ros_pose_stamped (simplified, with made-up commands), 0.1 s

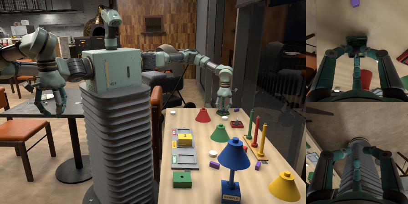R 354 -378 289, 0 0 -100, -99 -13 0, 33, tips 0 -25 147, 21 13 147, -21 12 147. L 287 644 41, 0 0 -100, 97 23 0, 23, tips 0 18 148, 18 -11 148, -17 -10 148. Base. Camera 1144 -496 559, -79 53 -32, 57 82 -3
right_pose: {position: {x: 0.3542, y: -0.3784, z: 0.2889}, orientation: {x: 0.751, y: -0.661, z: 0.001, w: 0.000}}
right_gripper: {position: 0.0334}
right_thumb: {thumb_x: 0.0000, thumb_y: -0.0247, thumb_z: 0.1466}
right_index: {index_x: 0.0215, index_y: 0.0126, index_z: 0.1466}
right_middle: {middle_x: -0.0211, middle_y: 0.0125, middle_z: 0.1467}
left_pose: {position: {x: 0.2866, y: 0.6442, z: 0.0406}, orientation: {x: 0.619, y: 0.786, z: 0.001, w: 0.001}}
left_gripper: {position: 0.0233}
left_thumb: {thumb_x: 0.0000, thumb_y: 0.0183, thumb_z: 0.1485}
left_index: {index_x: 0.0179, index_y: -0.0105, index_z: 0.1476}
left_middle: {middle_x: -0.0172, middle_y: -0.0101, middle_z: 0.1477}
base: {forward: 0.0000, left: 0.0000, turn_left: 0.000}

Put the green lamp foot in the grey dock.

right_pose: {position: {x: 0.3542, y: -0.3785, z: 0.2889}, orientation: {x: 0.751, y: -0.661, z: 0.001, w: 0.000}}
right_gripper: {position: 0.0333}
right_thumb: {thumb_x: 0.0000, thumb_y: -0.0254, thumb_z: 0.1467}
right_index: {index_x: 0.0214, index_y: 0.0125, index_z: 0.1466}
right_middle: {middle_x: -0.0210, middle_y: 0.0124, middle_z: 0.1467}
left_pose: {position: {x: 0.2868, y: 0.6443, z: 0.0409}, orientation: {x: 0.619, y: 0.786, z: 0.001, w: 0.001}}
left_gripper: {position: 0.0139}
left_thumb: {thumb_x: 0.0000, thumb_y: 0.0103, thumb_z: 0.1465}
left_index: {index_x: 0.0139, index_y: -0.0085, index_z: 0.1476}
left_middle: {middle_x: -0.0132, middle_y: -0.0081, middle_z: 0.1477}
